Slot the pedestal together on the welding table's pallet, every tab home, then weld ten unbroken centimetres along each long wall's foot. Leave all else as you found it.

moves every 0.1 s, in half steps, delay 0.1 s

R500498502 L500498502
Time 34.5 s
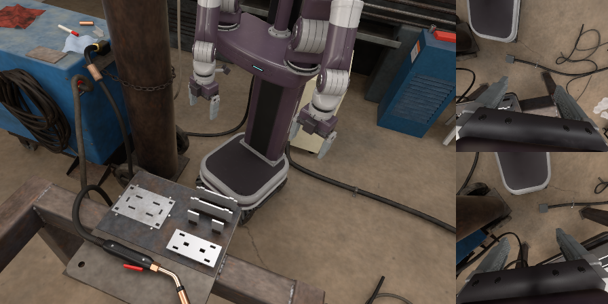C547 R491677460500600501572501431094e496557490 L572661405500600500572500431094e573547447

B501500503
B503498512
B505496523
B508495535
B511493546
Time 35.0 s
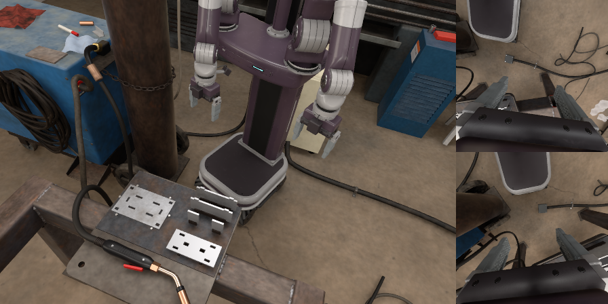C547 R492677457500600501575501434094e496557488 L576661405500600500575500434094e574547448

B514492556
B516491564
B517490571
B518489576
B519489580
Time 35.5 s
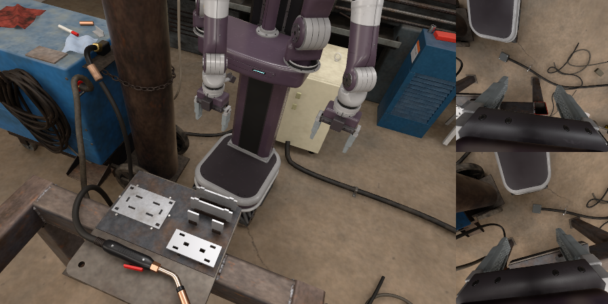C547 R500677442500600501588501453094e496557474 L593661411500600500588500452094e581547452

B520489581
B520489580
B519489579
L498498502 B518490574
B516490567
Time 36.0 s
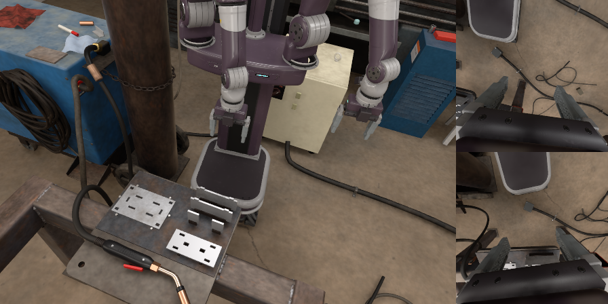C547 R514677427499600501598501480094e502557457 L613661424500600500598500480094e590547459

B514491560
B512492552
B510494541
B508496530
B505498518
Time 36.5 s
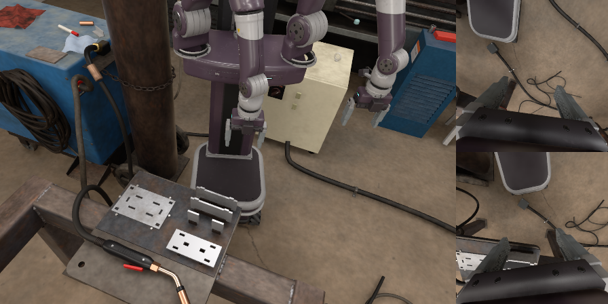C547 R526677420499600501600501499094e509557446 L623660435500600500600500499094e594547467

hold
hold
hold
hold
hold
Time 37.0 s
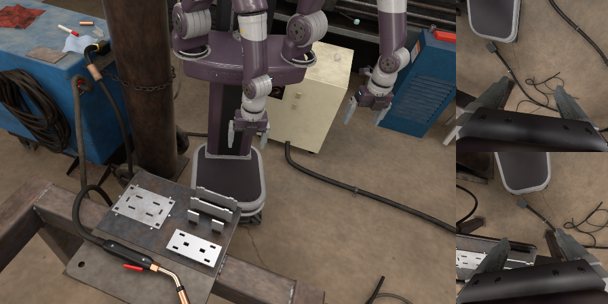C547 R527677419499600501600501501094e510557444 L624660437500600500600500501094e595547468

hold
hold
hold
R498504502e500506500 L498504502e500506500
R498518502e500520500 L498518502e500520500
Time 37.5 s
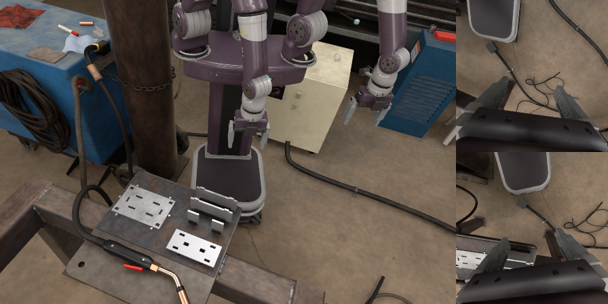C547 R527677419499600501600501501094e510557444 L624661437500600500600500501094e595547467

R498536502e500536500 L498534502e500536500
R498548500e502548498 L498546502e502546498
R498554500e504552496 L498554500e504550496
R498550502e502550496 L498550500e504548496
R498542502e500544500 L498542502e500544500
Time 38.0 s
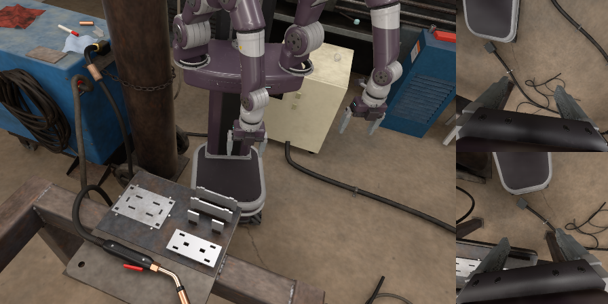C547 R527688419499600501600501501094e511566443 L624672436500600501600500501094e596557467

R498536502e498540502 L498536502e496540504
R498528502e496534506 L498526502e494536508
hold
L498500502
L498498502
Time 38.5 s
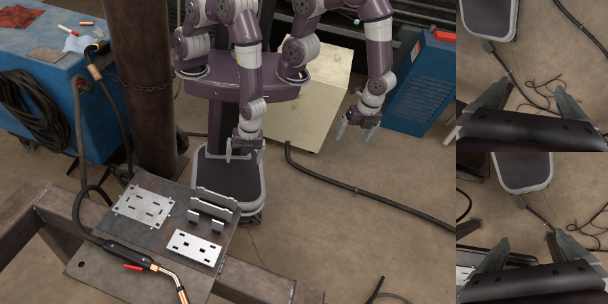C547 R527695419499600501600501501094e510575444 L624679436500600500600500501094e595566468

hold
hold
R492494492500494500500
R483488481498486498500
R471478465496476498500
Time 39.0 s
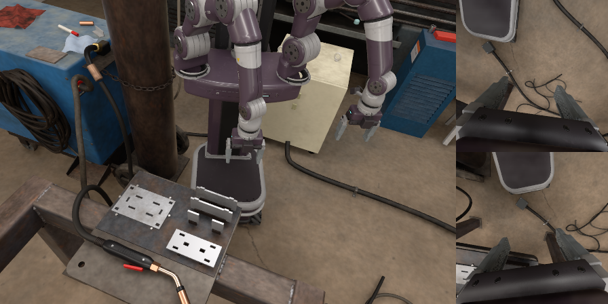C547 R526695418499600501600501504094e510575444 L624679437500600500600500501094e595566467

R464474455496468498460
R460476449496464498460
R456482447496462498460
R456490445496462498474
R456496445496462498500
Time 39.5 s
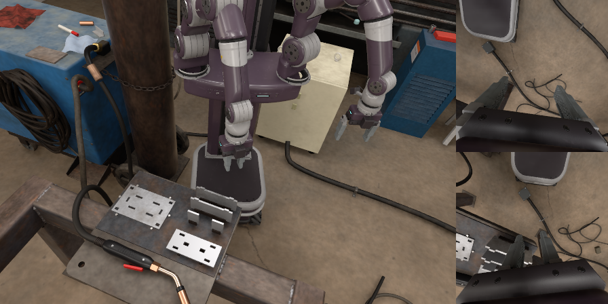C547 R517689405503600498594498534028e501573441 L624679437500600500600500501094e595566467

R456500443494462500500
R456500443494462500500
R456498445496462498500
R454498446496462498500
R454498446494460498500
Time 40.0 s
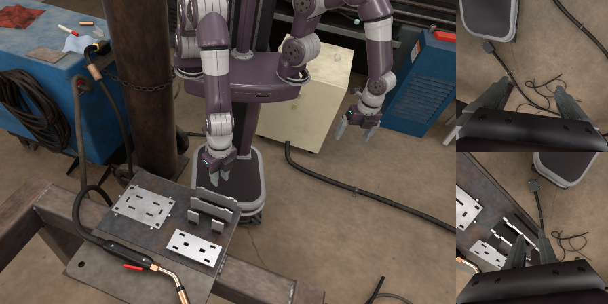C547 R506689390506600497577497564028e493576434 L624679437500600500600500501094e595566467

R456500447494460498500
R458498445494462498500
R458498447496462498500
R460498451496464498500
R464500455496468498500
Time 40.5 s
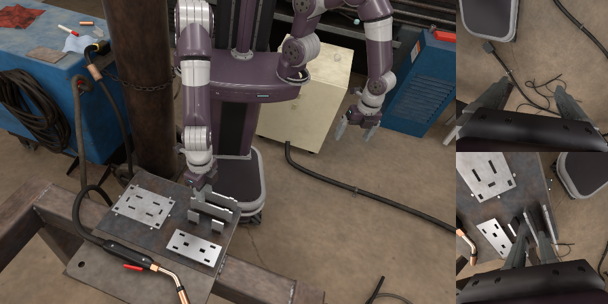C547 R495689376510599496549498587028e485582427 L624679437500600500600500501094e595566467

R473498467496476500500
R481498479496484500500
R490498490
hold
R500498502500500500500
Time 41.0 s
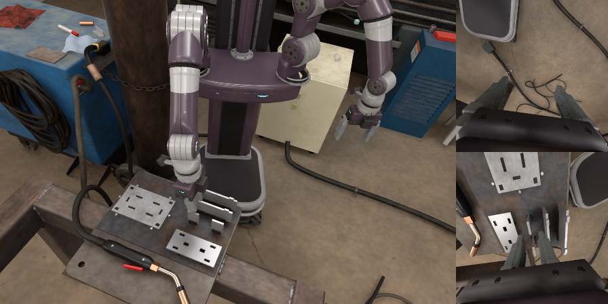C547 R490689369512599496535500594028e481586424 L624679437500600500600500501094e595566467

hold
hold
hold
hold
hold
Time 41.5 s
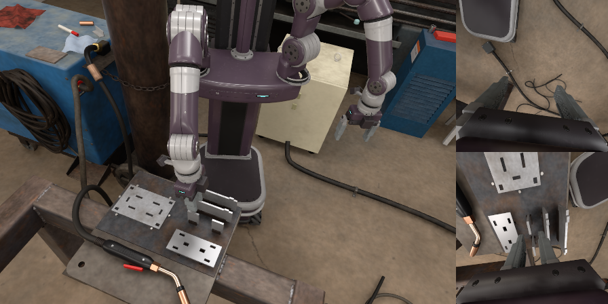C547 R490689369512599496534500594028e481586423 L624679437500600501600500501094e595566467

hold
R498498502
hold
hold
hold
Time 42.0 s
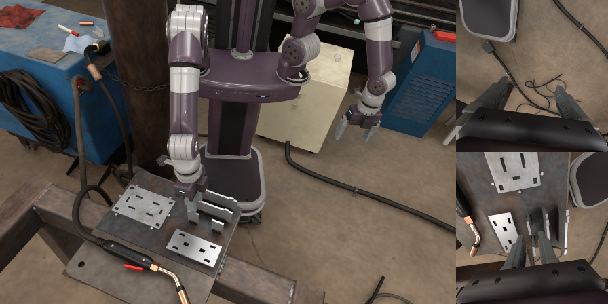C547 R490689369512599496534500594028e481586424 L624679437500600501600500501094e595566467

R498512500
R494526496500502500500
R492536494500504500500
R492542494
R496542498
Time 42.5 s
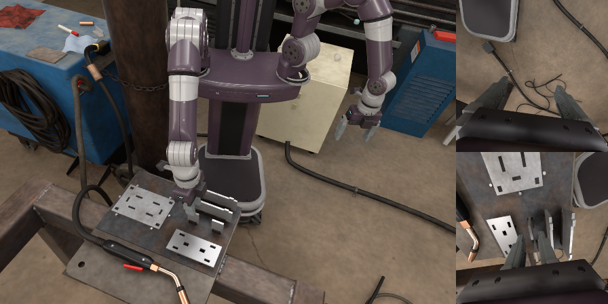C547 R489695368511599496536500593028e480590421 L624679437500600500600500501094e595566467

R498538500
R498532502
R498524502
R500514502
hold
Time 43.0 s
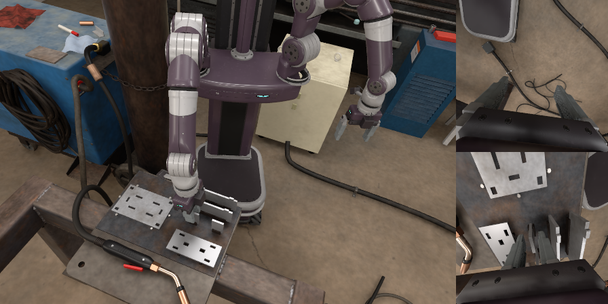C547 R488704368512599496536500593028e480596418 L624679437500600500600500501094e595566467

hold
R498498502500500500472
hold
hold
hold
